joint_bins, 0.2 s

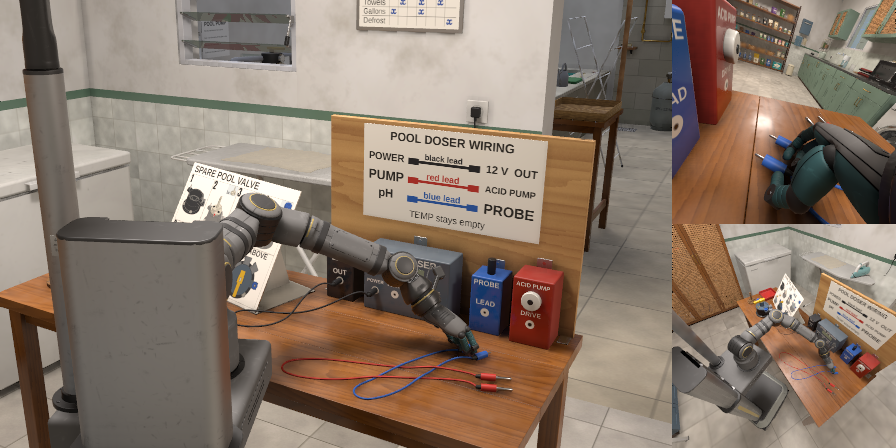R joints 3 82 -65 85 -140 -31 -86, 353 -470 4, 27 -36 -89, -79 -61 0, 10, tips 14 23 91, 14 56 91, 5 37 62. Torso joints 578. Base. Camera -1040 -353 725, 95 10 -31, 11 -99 0

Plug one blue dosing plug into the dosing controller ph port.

128 129 128 128 128 128 128 34 128 128 128 128 128 128 128 128 128 128 128 128 128
